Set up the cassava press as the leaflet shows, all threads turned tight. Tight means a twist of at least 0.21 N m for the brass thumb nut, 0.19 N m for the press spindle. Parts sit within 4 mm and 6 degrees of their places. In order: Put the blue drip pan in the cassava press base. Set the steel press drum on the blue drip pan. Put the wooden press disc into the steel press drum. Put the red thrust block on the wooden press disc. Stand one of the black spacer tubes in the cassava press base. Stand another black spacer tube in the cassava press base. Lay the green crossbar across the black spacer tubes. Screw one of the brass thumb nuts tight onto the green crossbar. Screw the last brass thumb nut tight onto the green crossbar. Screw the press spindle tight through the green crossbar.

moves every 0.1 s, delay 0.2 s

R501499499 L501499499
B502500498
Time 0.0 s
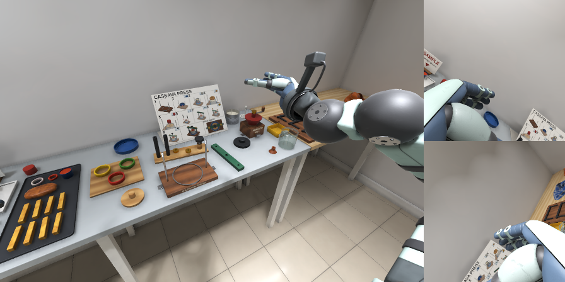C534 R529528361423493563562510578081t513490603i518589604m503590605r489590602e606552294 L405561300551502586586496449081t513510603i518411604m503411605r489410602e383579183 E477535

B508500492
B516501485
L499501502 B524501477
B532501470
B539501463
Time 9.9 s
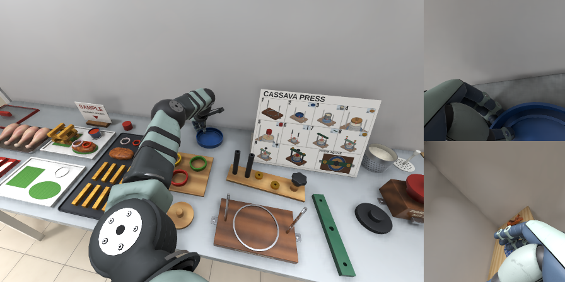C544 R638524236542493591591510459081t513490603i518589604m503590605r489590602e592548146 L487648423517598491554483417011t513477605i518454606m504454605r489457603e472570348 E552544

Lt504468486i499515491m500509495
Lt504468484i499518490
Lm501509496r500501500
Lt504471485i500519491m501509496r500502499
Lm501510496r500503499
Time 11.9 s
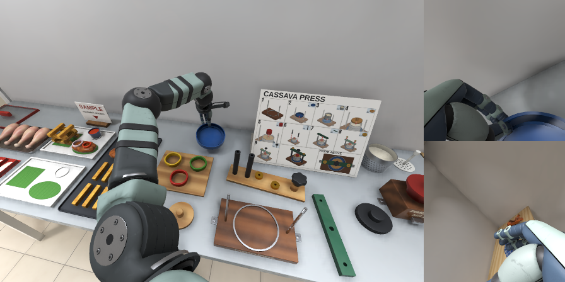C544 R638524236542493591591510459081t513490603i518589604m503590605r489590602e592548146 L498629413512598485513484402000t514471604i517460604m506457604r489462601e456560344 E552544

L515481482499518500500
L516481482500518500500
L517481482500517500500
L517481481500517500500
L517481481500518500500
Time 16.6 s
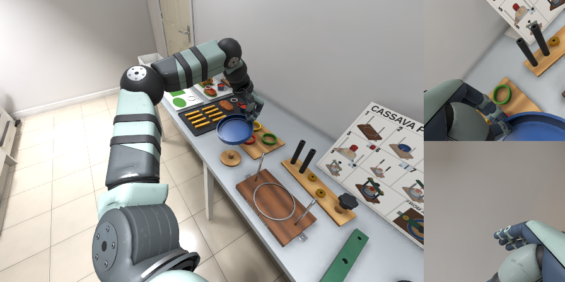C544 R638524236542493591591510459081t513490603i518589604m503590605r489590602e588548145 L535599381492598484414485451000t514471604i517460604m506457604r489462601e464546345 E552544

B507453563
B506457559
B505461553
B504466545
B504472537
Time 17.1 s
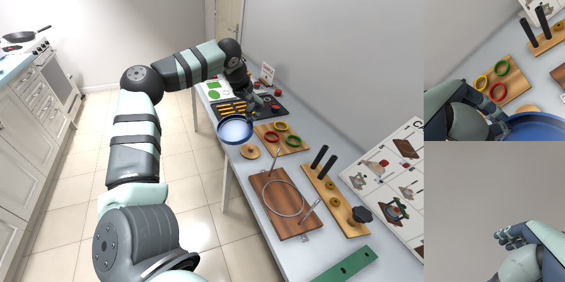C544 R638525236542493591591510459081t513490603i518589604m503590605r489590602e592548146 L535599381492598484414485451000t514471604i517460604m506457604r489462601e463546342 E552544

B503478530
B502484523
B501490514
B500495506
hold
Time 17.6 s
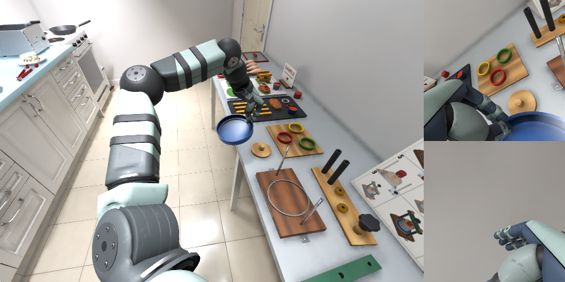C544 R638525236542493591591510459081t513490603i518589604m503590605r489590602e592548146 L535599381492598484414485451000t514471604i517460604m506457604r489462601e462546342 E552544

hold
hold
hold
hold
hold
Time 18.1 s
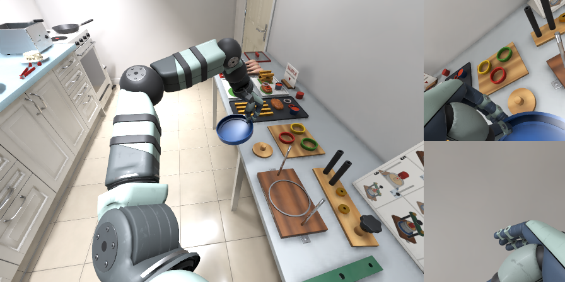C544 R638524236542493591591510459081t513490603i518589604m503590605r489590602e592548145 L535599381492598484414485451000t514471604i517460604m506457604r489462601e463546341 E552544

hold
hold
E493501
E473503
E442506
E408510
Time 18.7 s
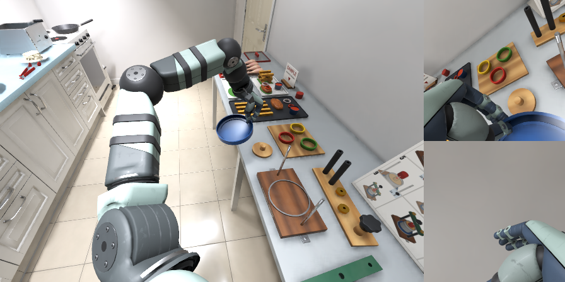C544 R638524238540493591591510461081t513490603i518589604m503590605r489590602e594548147 L533599382492598484415485450000t514471604i517460604m506457604r489462601e461546341 E551544

E382513
E367515
E368515
E382513
E409510
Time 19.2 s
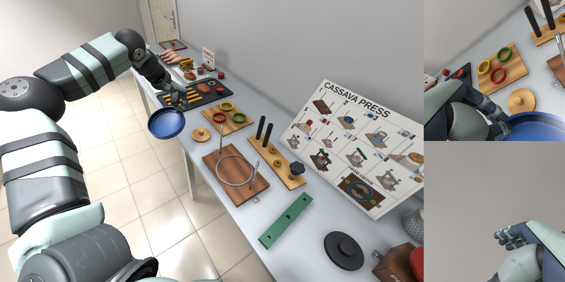C548 R613523308487493599599510514081t513490603i518589604m503590605r489590602e623547207 L449598376502598482453485413000t514471604i517460604m506457604r489462601e409545304 E520548

E445506
hold
hold
hold
hold
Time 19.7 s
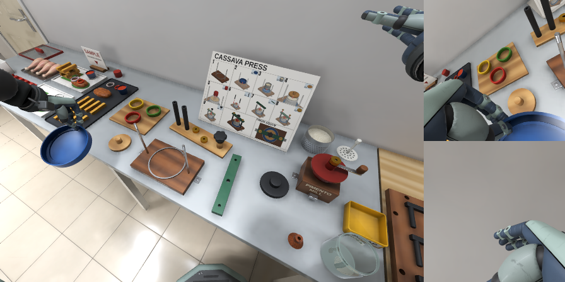C550 R575522345450493586586510550081t513490603i518589604m503590605r489590602e623546256 L398597345509598484490485402000t514471604i517460604m506457604r489462601e388544263 E497550

hold
hold
L512498493
L524497488
L535494484
L544492481
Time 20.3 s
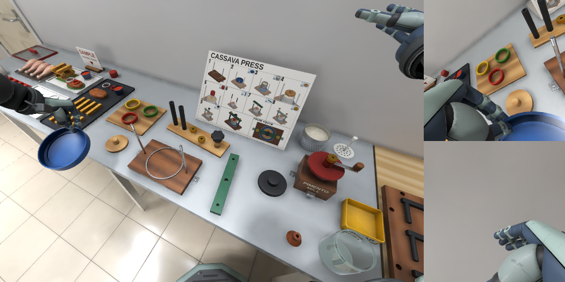C550 R574522346450493586586510551081t513490603i518589604m503590605r489590602e623546256 L402597343509598484490485402000t514471604i517460604m506457604r489462601e387544261 E497550

L549488484
L550485489
L550484496
L550486502
L547494509e523488525
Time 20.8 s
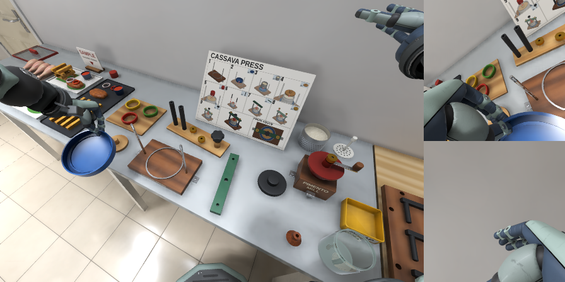C550 R574522346450493586586510551081t513490603i518589604m503590605r489590602e622546257 L427590337508598485491485402000t514471604i517460604m506457604r489462601e390538262 E497550

L543504514
L535519519
L527531520500500499500
L520541519
L515544517
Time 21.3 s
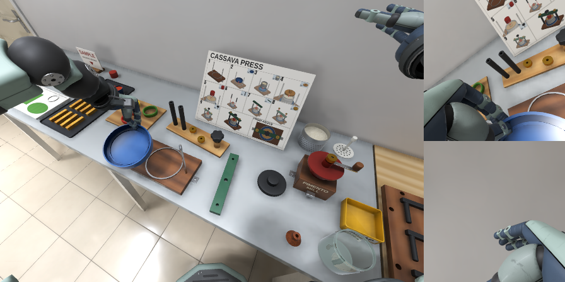C550 R574522346450493586586510551081t513490603i518589604m503590605r489590602e622546256 L449597346508598484491485402000t513471604i517460604m506457604r489462601e402535277 E497550

L511546515
L508547514
L506547513
L505544511e509527518
L504534508
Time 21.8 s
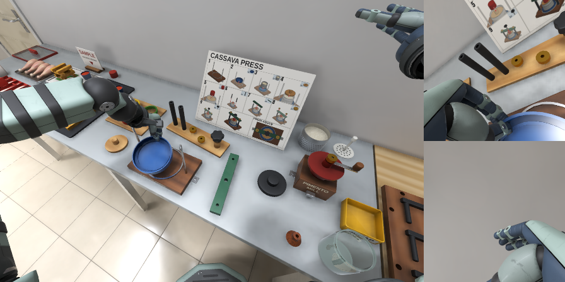C550 R574522346450493586586510551081t513490603i518589604m503590605r489590602e622546256 L455623355509598484491484402000t514471604i517460604m506457604r489462601e409546289 E497550

L503523505
L500511502
L500503499
hold
hold
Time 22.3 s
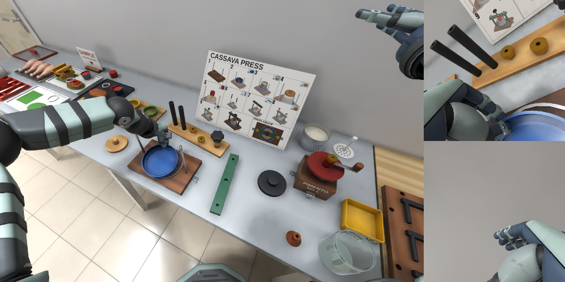C550 R574522346450493586586510551081t513490603i518589604m503590605r489590602e622546256 L456634358508598484491484402000t513471604i517460604m506457604r489461602e411553293 E497550

hold
hold
L498499500
hold
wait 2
L499499500498500500500
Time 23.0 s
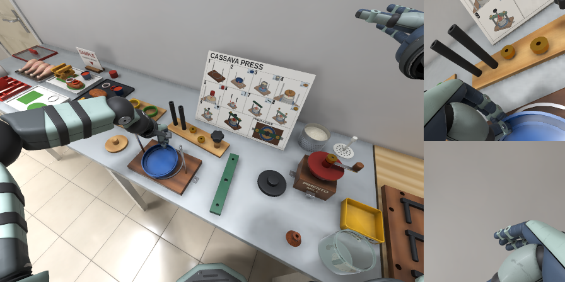C550 R574522346450493586586510551081t513490603i518589604m503590605r489590602e622546256 L456634358508598484491484402000t513471604i517460604m506457604r489461602e411553293 E497550

L499499501496500500500
L499499501494500500500
L499498501493500500500
L499498502494500500500
L498498502494500500500
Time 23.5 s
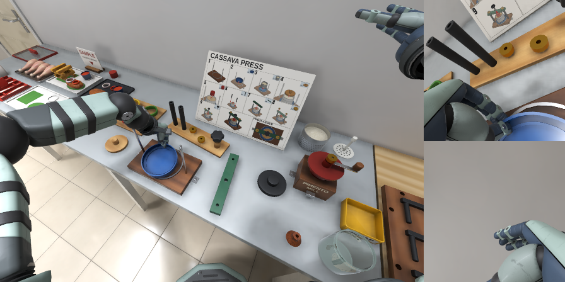C550 R574522346450493586586510551081t513490603i518589604m503590605r489590602e622546256 L456634359509596474491475404000t513471604i517460604m506458604r489462601e414553295 E497550

L498498501494500500500
L499498500494500501500
hold
hold
hold
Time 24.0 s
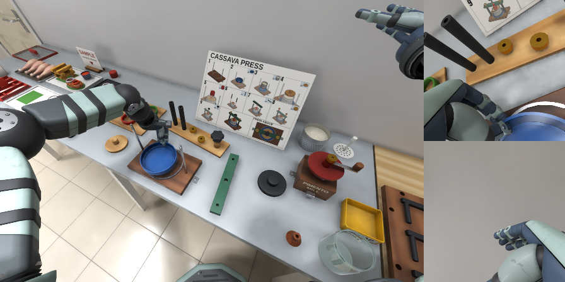C550 R574522346450493586586510551081t513490603i518589604m503590605r489590602e622546256 L456633360508594466491467406000t513471604i517460604m506458604r489462601e419553297 E497550

hold
hold
L505501500
L511502500
L509502499
L503500499
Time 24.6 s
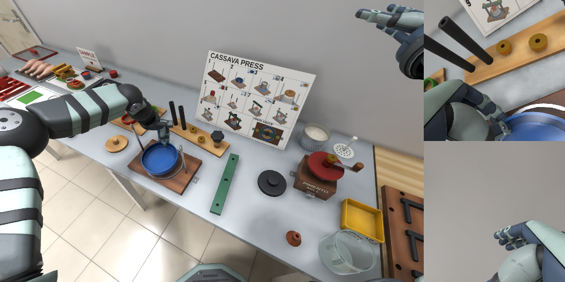C550 R574522346450493586586510551081t513490603i518589604m503590605r489590602e622546256 L458634360508594466491467406000t513471604i517460604m506458604r489462601e421553298 E497550

hold
hold
hold
hold
L499500499
L499502498
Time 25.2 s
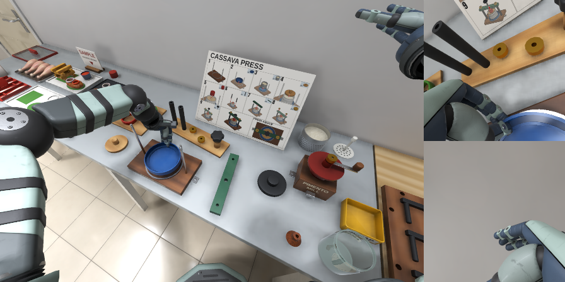C550 R574522346450493586586510551081t513490603i518589604m503590605r489590602e622546256 L459634360508594466491467406000t513471604i517460604m506458604r489462601e422553298 E497550

L499504498
L499504498
L499504498
L499504498
L499504499
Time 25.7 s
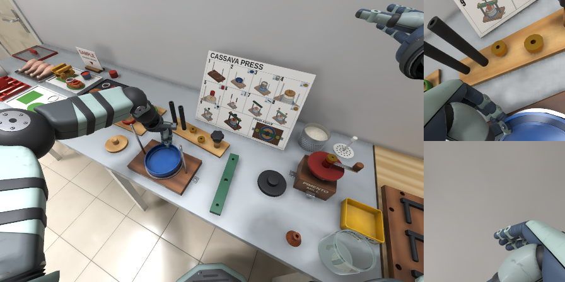C550 R574522346450493586586510551081t513490603i518589604m503590605r489590602e622546256 L458637360508594466491467406000t513471604i517460604m506458604r489462601e421555298 E497550

L499504499
L500504498
L500504498
L499503499
L499501499
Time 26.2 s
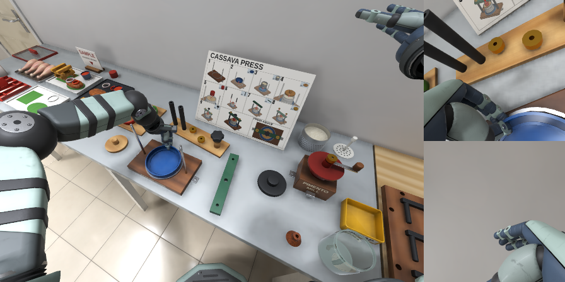C550 R574522346450493586586510551081t513490603i518589604m503590605r489590602e622546256 L459639359508594466491467406000t513471604i517460604m506458604r489462601e422556299 E497550

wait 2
L499500499t503471485i499513493m498507496r501502499
Lt501483494i500502498m498501499r500495501
Lt500498499i500490501m499492501r500490501
Lt500504501i500486502m500489502r500487501
Lt500506501i500487501m500489502r500490500
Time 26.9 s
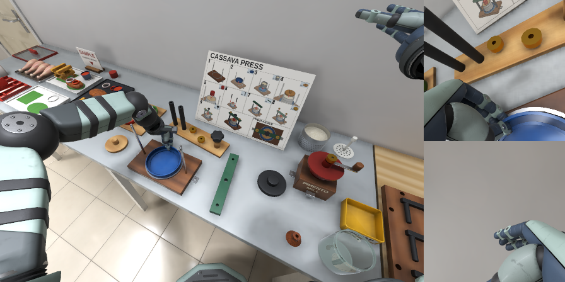C550 R574522346450493586586510551081t513490603i518589604m503590605r489590602e622546256 L458640360508594466491467406000t513471604i517458604m503457603r489459602e422556299 E497550

Lm500489502r500493500
Li500498500m500489502
Lt500501500m500493502
Li500501500m500498501
hold
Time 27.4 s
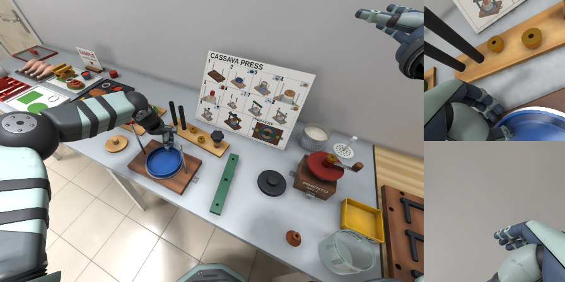C550 R574522346450493586586510551081t513490603i518589604m503590605r489590602e622546256 L458640360508594466491467406018t513476604i517445605m504445604r489446602e422556299 E497550

Lm500499501
hold
Lm499500501
R502505500499499499500t500503501i500497501m500497500r500497500 L499494498
R507515503497498498500t500507501i500493501m500493500r500493500 L499484498
R513527506495497496500t500510501i500491501m500490500r500491500 L498476499501498498500m500501500
R518537508494495495500t500510500i500490500m500489500r500490500 L497474499503495495500
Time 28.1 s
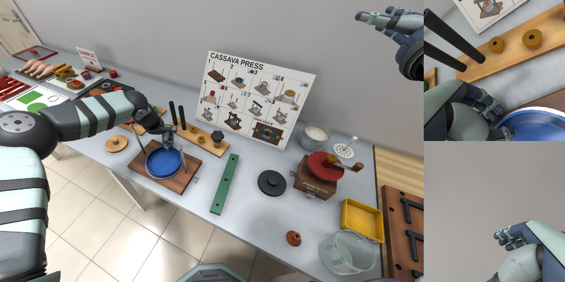C550 R576526347448496585585510552081t513493604i518585605m503586605r490586602e624549255 L458637360508594466491467406018t513476604i517445605m503445606r489446602e422554298 E497550

R521542510493494494500t500510500i500490500m500489500r500489500 L493472500505492493500e479494488
R521544511492494494500t500510500i500490500m500489500r500489500 L488469501507490491500
R520543511492494494500t500511500i500490500m500489500r500489500 L485467501508488489500
R520544511492493494500t500511500i500489500m500489500r500489500 L483466501508487489500
R521544511492493494500t500511500i500489500m500489500r500489500 L483467500508487489500
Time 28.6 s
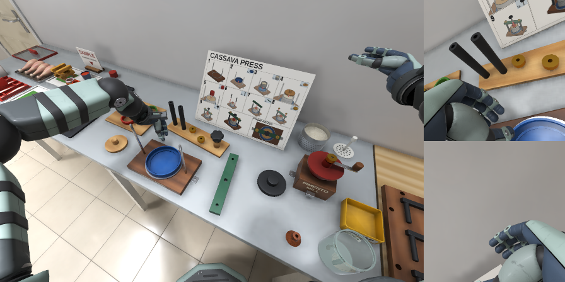C550 R587549353440513579580508559047t513509605i518569606m503569605r490569602e628567248 L454621361526594479503477403018t513476604i517445605m503446606r489446602e409550290 E497550

R522543511492494494500t500508500i500495500m500495500r500495500 L483468499508488489500
R522544512492494494500t500503500i500496500m500496500r500496500 L481469497508488489500
R521543511492494494500t500499500m500499500 L479471495508488489500
R521545511492494493500t500504499i500495499m500497499 L477471494509487489500
R521544512492494493500t500501500i500499500m500499500 L475473492508487489500
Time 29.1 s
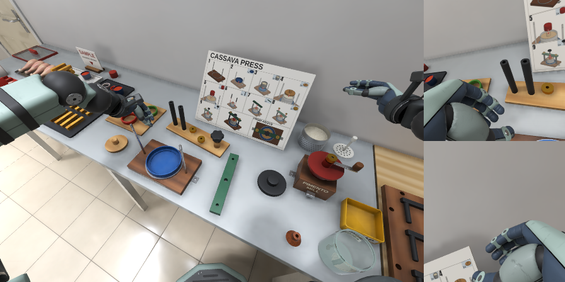C550 R599574360434531568574509567027t513519605i518558606m503559605r490559602e629574245 L445603361547588502523490403018t513476604i517445605m503446606r489446602e395549277 E497550

R521544512492495494500t500503500i500499500m500499500 L474476490508487489500
R521544512492495494500t500501500i500502500 L472478488508488489500
R521543512492494494500t500501500i500501500 L471482486508488489500
R521544512492494494500t500499500 L469484485508487489500
R521544512492495494500t500499500 L469487485508488489500
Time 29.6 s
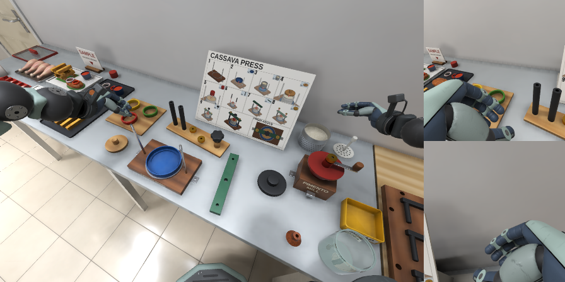C550 R611599368432549555567511573023t513522604i518557605m503557605r490558602e628570252 L432590357560575528545498411018t513476604i517445605m503446606r489446602e383554260 E497550

R520541511492495494500 L470488486508488490500
R518535510493495495500 L474490487507490491500
R513526507495497496500 L481492490505493493500
R508516504 L488495493503495496500
R503506500499500499500
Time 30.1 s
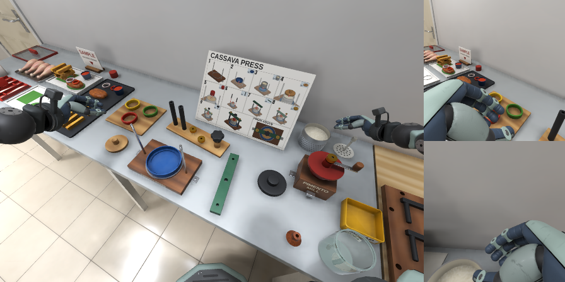C550 R621621373433562541561515578024t513521604i518558605m503557605r490558602e623566267 L418584351564559550562500421018t513476604i517445605m503446606r489446602e376563244 E497550

R501501499 L499499498
hold
hold
hold
hold
R499497498
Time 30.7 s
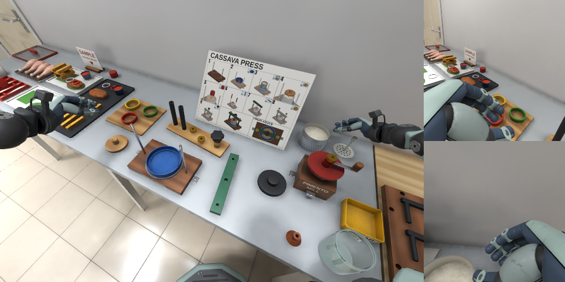C550 R622623374434563540561515578024t513521604i518558605m503557605r490558602e623566269 L416584350563558552563500423018t513476604i517445605m503446606r489446602e376564243 E497550

hold
hold
hold
R494502505
R488505511
R485507514
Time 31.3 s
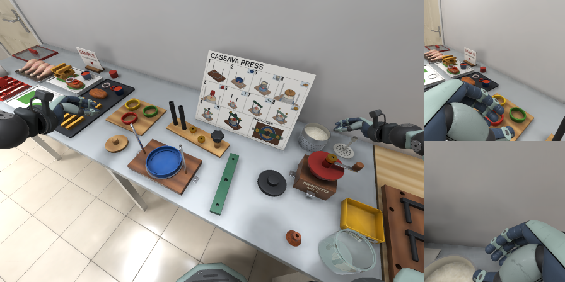C550 R621623375434563540561515578024t513521604i518558605m503557605r490558602e622566269 L416584350563558552563500423018t513476604i517445605m503446606r489446602e376564243 E497550

R485509515
R489511511
R492512507
R495512503
R497511501
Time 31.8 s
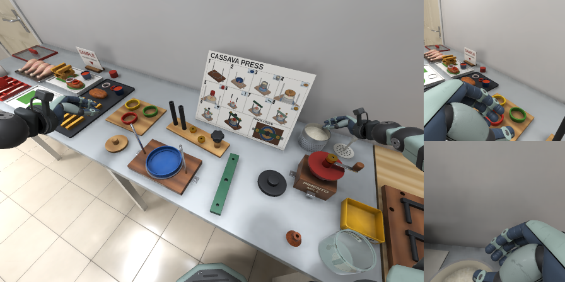C550 R615628381433563540561515578024t513521604i518558605m503557605r490558602e618568277 L416584350563558552563500423018t513476604i517445605m503446606r489446602e376564242 E497550

R499506500
hold
hold
hold
Rt500503500i500496500m500497500r500496500
Rt500505500i500495500m500495500r500495500
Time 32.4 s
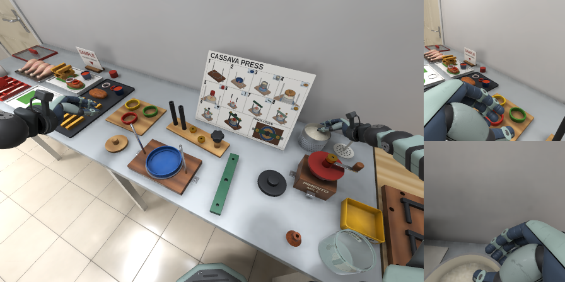C550 R614632382433563540561515578024t513521604i518558605m503557605r490558602e617570279 L416584350563558552563500423018t513476604i517445605m503446606r489446602e376564243 E497550

Rt500505500i500494500m500495500r500495500
Rt500504500i500494500m500495500r500495500
Rt500504500i500494500m500495500r500495500
Rt500504500i500494500m500495500r500494500
Rt500504500i500494500m500495500r500494500
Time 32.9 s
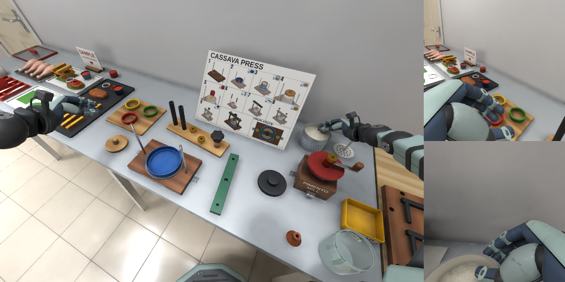C550 R614632382433563540561515578010t513527604i518549606m503550605r490551602e617570279 L416584350563558552563500423018t513476604i517445605m503446606r489446602e376564243 E497550

Rt500504500i500494500m500495500r500494500
Rt500505500i500498499m500500499r500495500
Rt499505500i500499499m500501499
Rt499502499i500498499m500499499
Rt501514495i499490496m500495499r500497498
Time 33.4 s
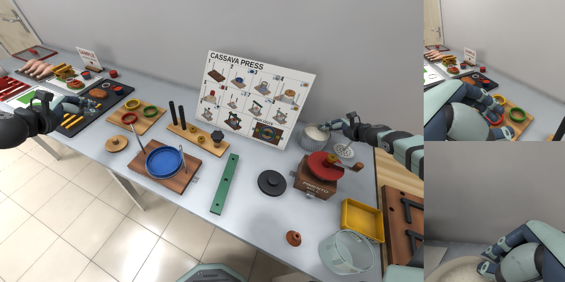C550 R614631382433563540561515578001t513531605i518544606m503546605r489543603e617570279 L416584350563558552563500423018t513476604i517445605m503446606r489446602e376564243 E497550

R499500499t503526487i498483492m500491497r501495498
Rt504533480i498479489m501490495r501494497
Rm501492496r501495498
Rt504533481i497480489
Rm500492496
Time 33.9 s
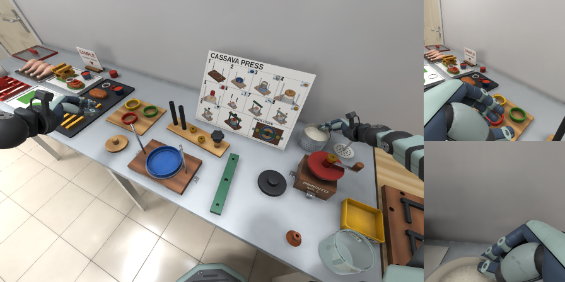C550 R614632382434563540561515578000t513533604i518541605m504543604r489542602e617570279 L416584350563558552563500423018t513476604i517445605m503446606r489446602e376564243 E497550

hold
hold
R501488499
R500476498500498500500
R496462494501494501500
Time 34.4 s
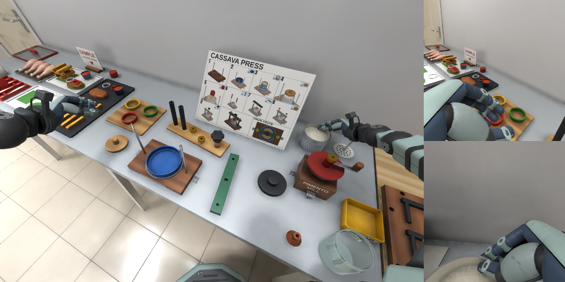C550 R614631382434564540561515578000t513532604i518541605m505543604r489542603e617569278 L416584350563558552563500423018t513476604i517445605m503446606r489446602e376564243 E497550

R493454487500491501500i497482490r502491496
R487450482500489501500e508486482
R480451479500489501500e507487483
R473456480499489501500
R468461483499489500500t507533481i497483491m499490494r502490495
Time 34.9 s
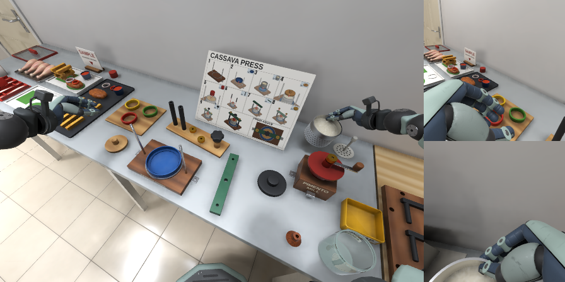C550 R609609375428563529548515586000t512532604i518540605m505544605r489545604e621561269 L416584350563558552563500423018t513476604i517445605m503446606r489446602e376564242 E497550

R461466486499489500500
R456470489500490500500
R452475493500490501500m503491495r501493496
R450481496499491501500
R449486499499491500500
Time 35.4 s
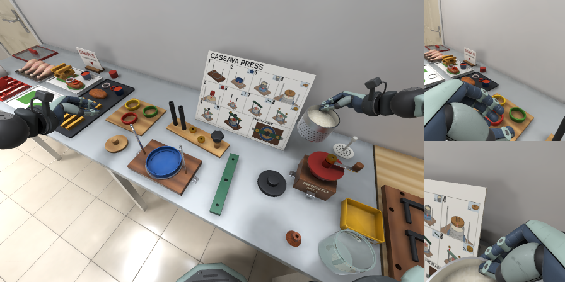C550 R587592368424563515531514594000t512532604i518540605m502544605r490543603e622555266 L416584350563558552563500423018t513476604i517445605m503446606r489446602e376564243 E497550

R448490501500491500500m501490494
R448495503500492501500
R447497504499493501500
R448500504499493500500
R449502505500493500500t509533481i497483491m497490495
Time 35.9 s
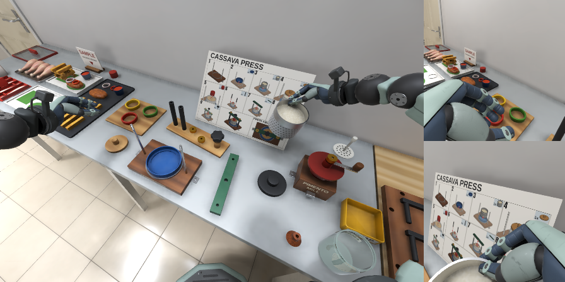C550 R555589369423563501514515598000t512532604i518540605m507543604r489544603e615549275 L416584350563558552563500423018t513476604i517445605m503446606r489446602e376564242 E497550

R449504505500494500500e477498528
R450506505499494501500
R449508505499494501500
R449508504500495500500
R450510503500495500500t509534481m497489494
